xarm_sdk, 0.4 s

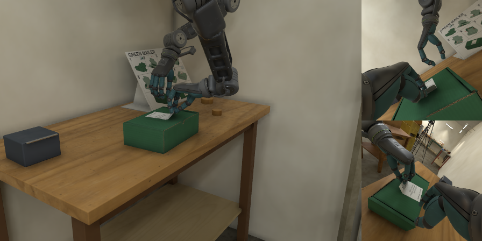R 92 -70 136, 0 -1 -100, 2 100 -1, 30, tips 15 24 125, 21 69 125, 4 69 125, -12 69 122. L -4 17 112, 49 2 -87, -87 -5 -49, 0, tips 17 -40 124, 22 -52 126, 4 -52 124, -12 -47 122. Base. Camera -548 1004 419, 45 -84 -30, -88 -47 1
right.set_servo_cartesian([92.2, -70.1, 136.3, -179.4, -0.1, 178.7])
right.set_gripper_position(267)
right.move_thumb(14.8, 24.1, 124.6)
right.move_index(21.1, 69.3, 125.3)
right.move_middle(4.0, 69.1, 125.4)
right.move_ring(-12.5, 69.5, 121.9)
left.set_servo_cartesian([-4.2, 17.3, 111.6, -150.4, -0.1, -87.0])
left.set_gripper_position(0)
left.move_thumb(16.5, -40.4, 124.0)
left.move_index(21.7, -51.6, 125.8)
left.move_middle(4.5, -52.0, 124.1)
left.move_ring(-11.9, -46.9, 121.8)
base.move(0.0, 0.0, 0.0)

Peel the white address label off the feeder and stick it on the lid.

right.set_servo_cartesian([92.1, -70.4, 136.5, -179.4, -0.2, 178.6])
right.set_gripper_position(263)
right.move_thumb(14.9, 24.2, 124.6)
right.move_index(21.1, 68.8, 125.7)
right.move_middle(4.0, 69.0, 125.4)
right.move_ring(-12.5, 69.4, 121.9)
left.set_servo_cartesian([-3.4, 17.2, 109.3, -150.5, -0.2, -87.1])
left.move_thumb(16.6, -48.4, 121.0)
left.move_index(19.8, -42.5, 122.8)
left.move_middle(4.3, -49.9, 123.0)
left.move_ring(-11.7, -45.6, 121.3)
